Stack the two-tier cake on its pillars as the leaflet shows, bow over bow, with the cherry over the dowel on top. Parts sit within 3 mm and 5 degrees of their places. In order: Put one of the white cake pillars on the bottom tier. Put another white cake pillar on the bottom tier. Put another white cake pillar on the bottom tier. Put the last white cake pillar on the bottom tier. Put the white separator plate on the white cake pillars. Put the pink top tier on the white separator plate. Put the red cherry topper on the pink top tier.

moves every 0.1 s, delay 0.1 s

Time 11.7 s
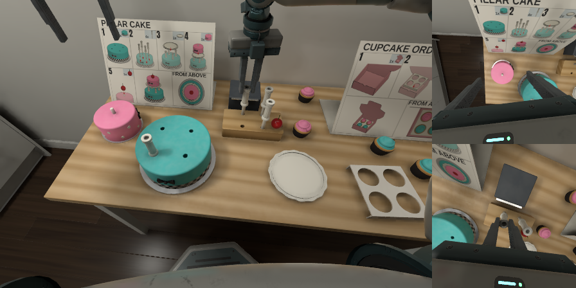C554 R527599374500600500600500508025e602521335 L417563382500600499600500508128e379509307

R500490499500500500490
R500474499500500500490e497487497
R500457499e496478494
R498444498e494473493
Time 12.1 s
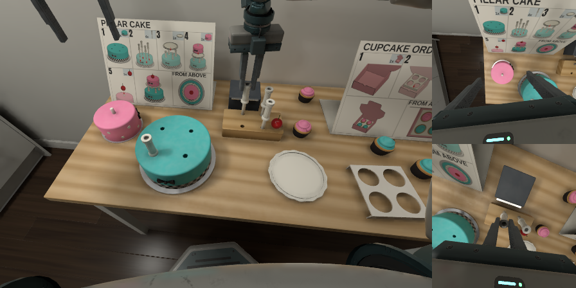C554 R527592374500600500600500508025e602518334 L417563382500600499600500508128e379509307

R491440495e488471494
R481440490e480470496
R467450484e471473499
R454463477e462477502
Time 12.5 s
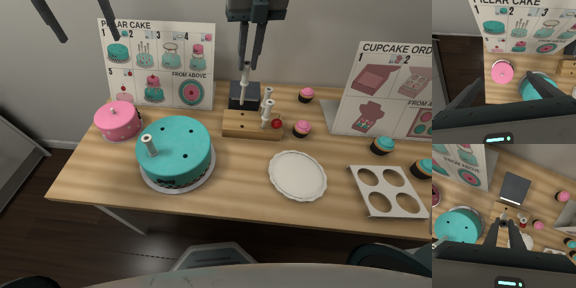C554 R521574371500600500600500508025e597508332 L417563382500600499600500508128e379509307

R444478473e455482505
R439489471e451487507
R437496470e449490507
R437499469
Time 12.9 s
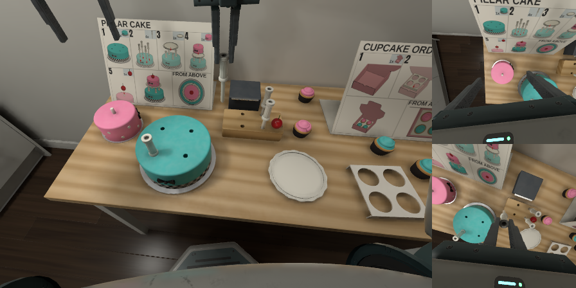C554 R502568363501600500600499508025e581501333 L417563382500600499600500508128e379509307

R436500469
R437500469
R437500470e443496500
R437500469e442496497
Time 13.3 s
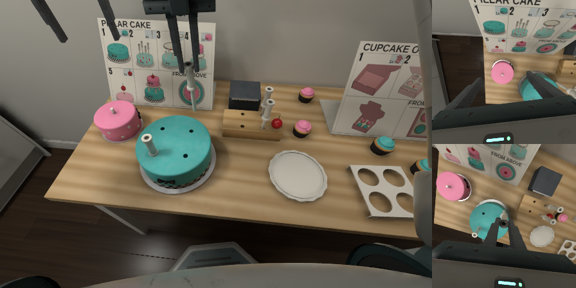C554 R480568353501600500600499508025e563499334 L417563382500600499600500508128e379509307

R442503472e446499496
R452508476e455504498
R467510483e468506499
R483507490
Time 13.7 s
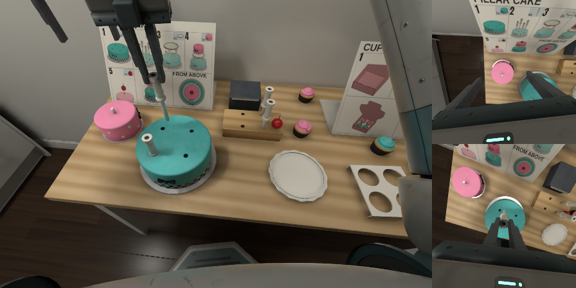C554 R463570345501600500600499508025e547499333 L418563382500600499600500508128e380509307

R494503496
R499500498
hold
hold
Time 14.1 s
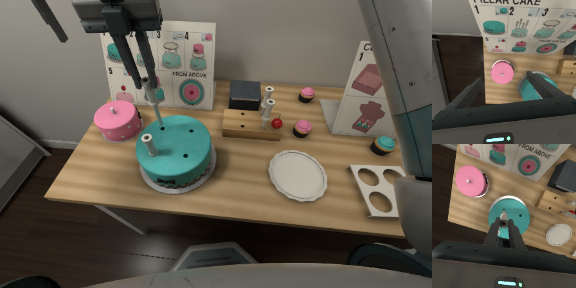C554 R461571344500600500600500508025e545499333 L418563382500600499600500508128e380509307

R501508499
R501516500
R501524500
R501528500
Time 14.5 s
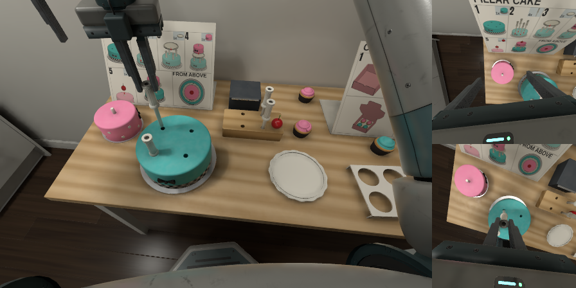C554 R461576344500600500600500508025e545501334 L418563382500600499600500508128e380509307

R501534499
R502540499
R501541499e497521509
R501539500e497519508
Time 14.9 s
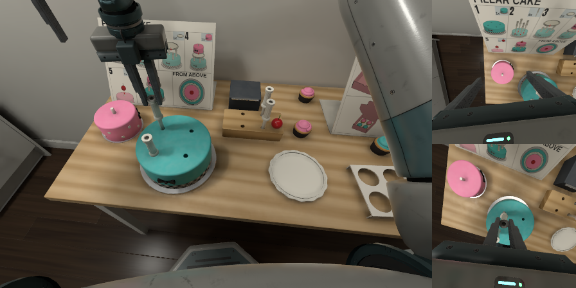C554 R461588344500600500600500508025e545508337 L418563382500600499600500508128e380509307

R501530499
R501521499
R502511499
hold
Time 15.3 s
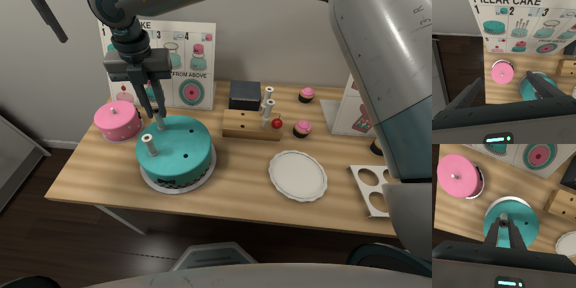C554 R461597344500600500600500508025e544512339 L418563382500600499600500508128e380509307

hold
R501500499
hold
R501500499500500500521
hold
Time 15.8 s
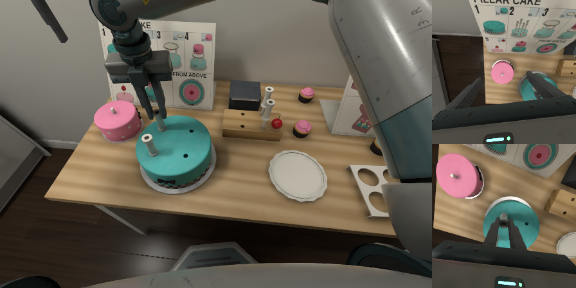C554 R461597344500600500600500508025e544512339 L418563382500600499600500508128e379509307

hold
hold
R502490499
R502474499
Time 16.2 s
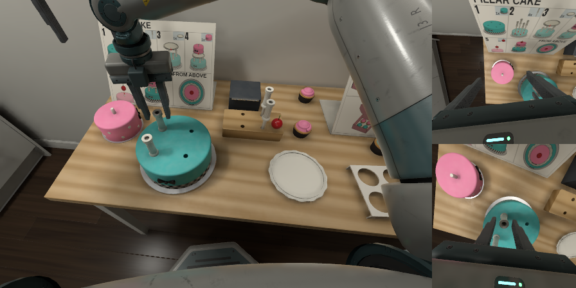C554 R461597344500600500600500508046e544512339 L418563382500600499600500508128e380509307

R512465501
R530468504
R548479506e546489500
R560489508e556493500
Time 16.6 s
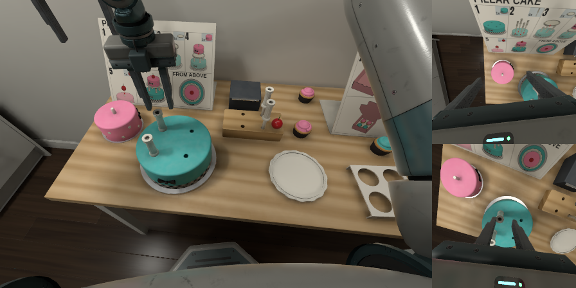C554 R469587346500600500600500508046e553507338 L418563382500600499600500508128e380509307

R564495509e559498500
R565498509e560501498
R565499509
R566499508
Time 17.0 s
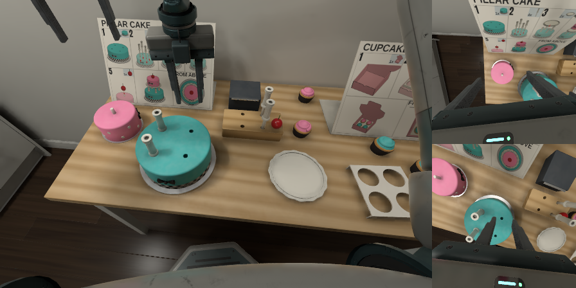C554 R490586349499600500600501508046e573505337 L417563382500600499600500508128e379509307

R566499508
R566499508e559506488
R566499508e557507485
R565499509e556508483
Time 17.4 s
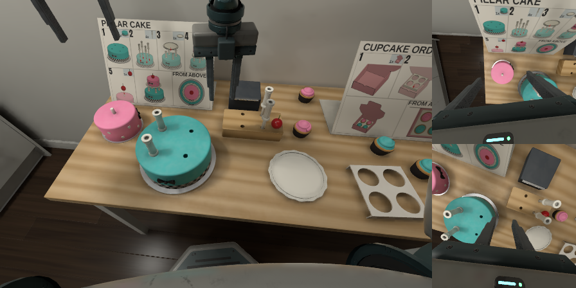C554 R511586352499600500600501508046e594507333 L417563382500600499600500508128e379509307

R565500509e555511481
R566501509e553512479
R561503508
R553507506
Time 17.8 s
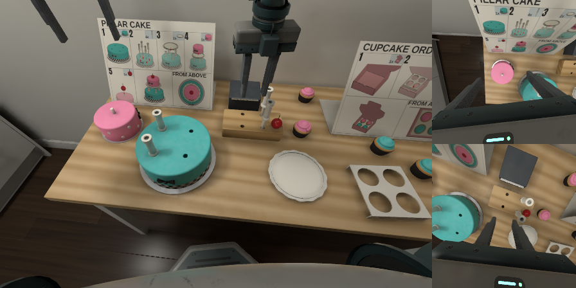C554 R533587355499600500600501508046e613511326 L417563382500600499600500508128e379509307

R538508504
R522505502
hold
hold
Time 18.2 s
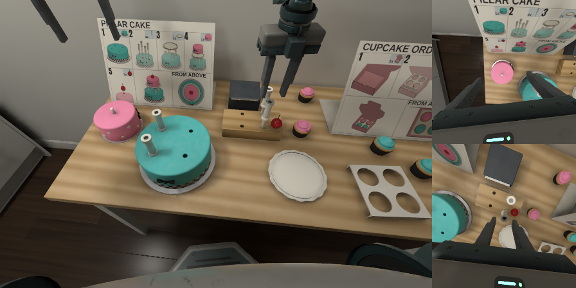C554 R542589357500600500600500508046e620514322 L417563382500600499600500508128e379509307

hold
hold
R500512500
R499525500
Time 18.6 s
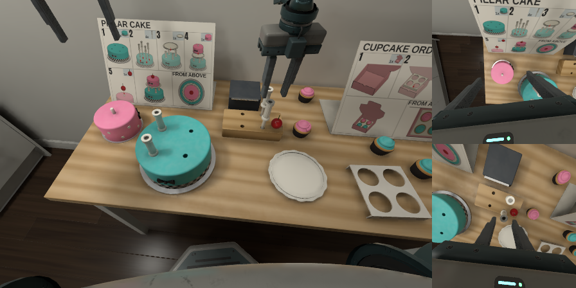C554 R543590357500600500600500508046e620515322 L417563382500600499600500508128e379509307

R499530500e498513507
R500525500
R500515499
hold
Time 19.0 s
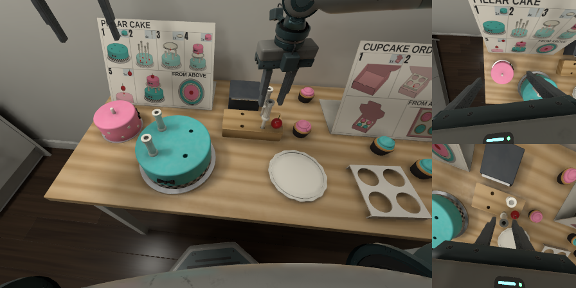C554 R542598357500600500600500508046e620518324 L417563382500600499600500508128e379509307

hold
R500500499
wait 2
R500499499500500500460
R500499499500500500460
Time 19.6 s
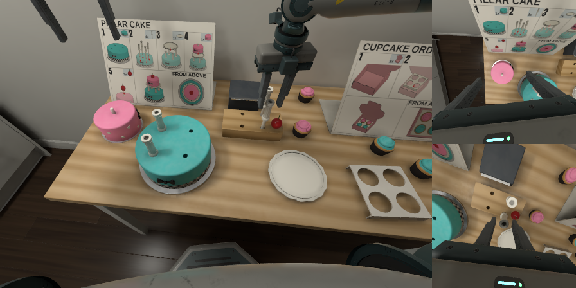C554 R542599357500600500600500508046e620518324 L417563382500600499600500508128e379509307

R500499499500500500462
hold
R500490499
R500474499
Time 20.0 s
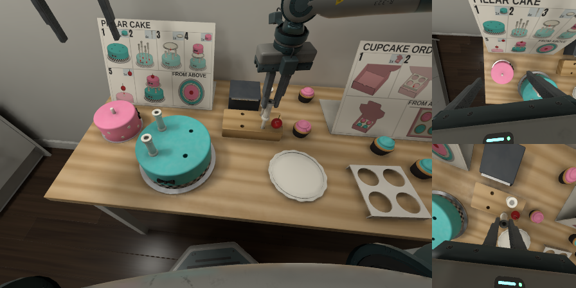C554 R542599357500600500600500508025e620518324 L417563382500600499600500508128e379509307

R500457499
R499445498e496475492
R492440494e491470493
R481440488e483467495
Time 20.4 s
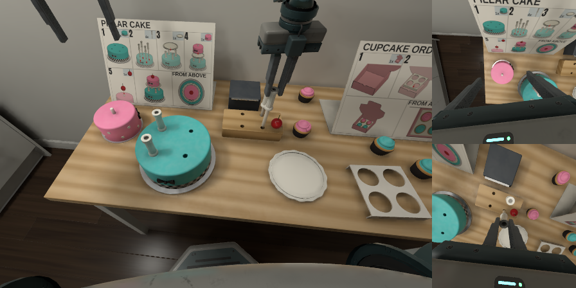C554 R542583357500600500600500508025e619511321 L417563382500600499600500508128e379509307

R468449479e474468500
R456463472e466471505
R447478466
R443489463
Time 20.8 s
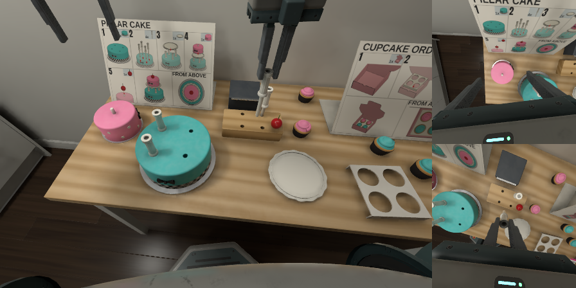C554 R529569349500600500600499508025e609500322 L417563382500600499600500508128e379509307

R441496462e452482513
R441499461e449483512
R441500462e447483510
R441500461e444484508
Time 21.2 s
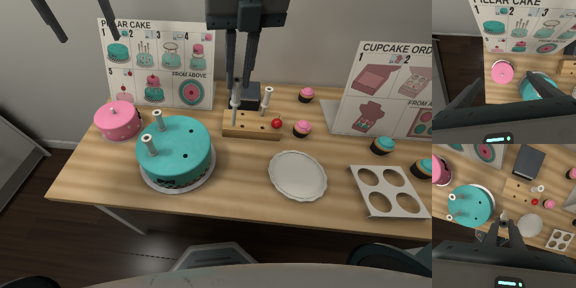C554 R509568337501600500600499508025e592494326 L417563382500600499600500508128e379509307

R440500462e442486506
R440500461e440487504
R446503465e444491503
R455508470
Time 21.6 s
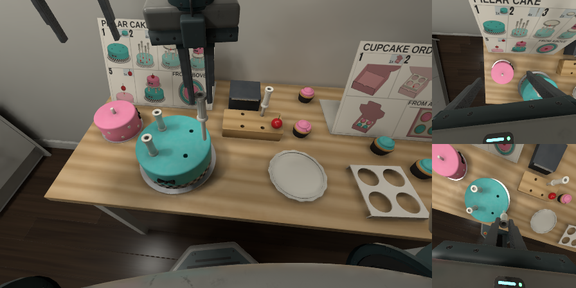C554 R489569325501600500600499508025e572488327 L417563382500600499600500508128e379509307

R469510479
R483507488
hold
hold
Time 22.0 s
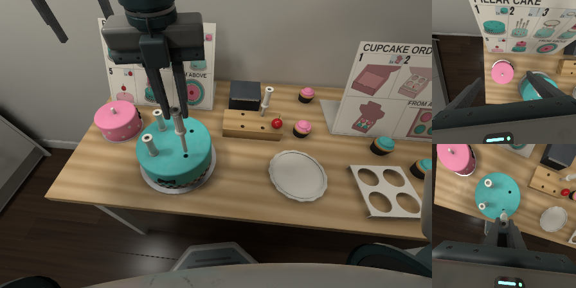C554 R481571320500600500600500508025e564488327 L418563382500600499600500508128e380509307

hold
hold
R501508499
R501517500
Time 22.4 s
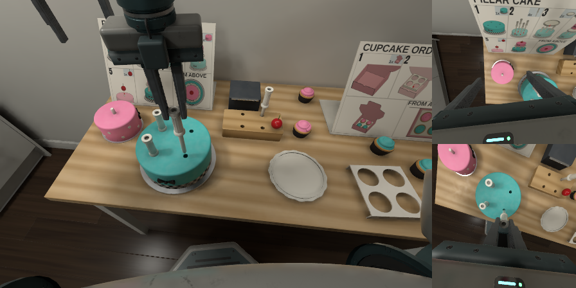C554 R481572319500600500600500508025e564488328 L417563382500600499600500508128e379509307

R501525500
R501529499e495512508
R502534499
R502539499
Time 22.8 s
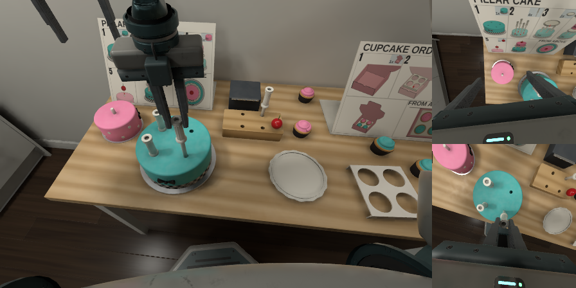C554 R481581320500600500600500508025e562492330 L417563382500600499600500508128e379509307

R501541499
R501539499
R501531499
R501521498
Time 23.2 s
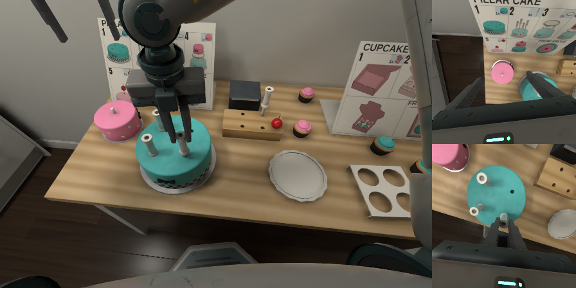C554 R481595320500600500600500508025e559499334 L417563382500600499600500508128e379509307

R501511498
hold
R501501499
hold
hold
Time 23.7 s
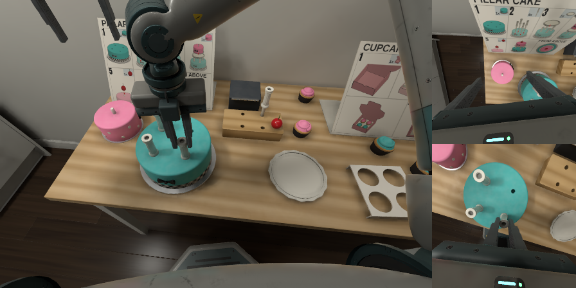C554 R481597320500600500600500508025e559500335 L417563382500600499600500508128e379509307

R501500499500500500521
hold
hold
hold
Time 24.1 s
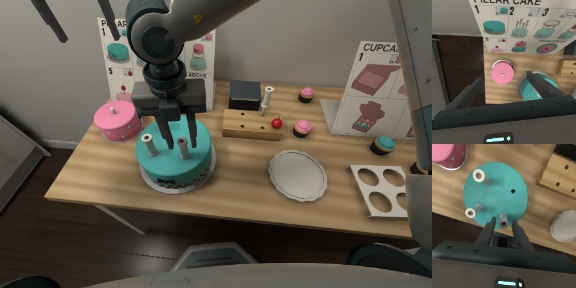C554 R481598320500600500600500508046e559500335 L417563382500600499600500508128e379509307

R502489500e503494497
R503471501e509485492
R513462510
R530468522
R545482535
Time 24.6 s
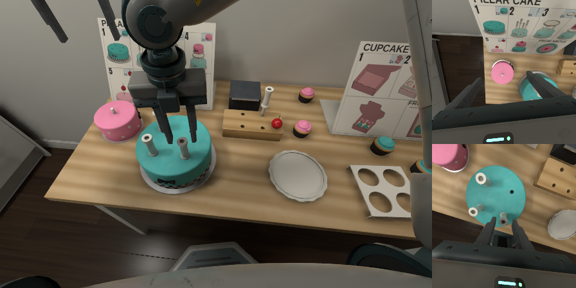C554 R483589322500600500600500508046e565496333 L418563382500600499600500508128e380509307

R554492542e559512500
R557497545e559514498
R557499545e557514495
R557499545
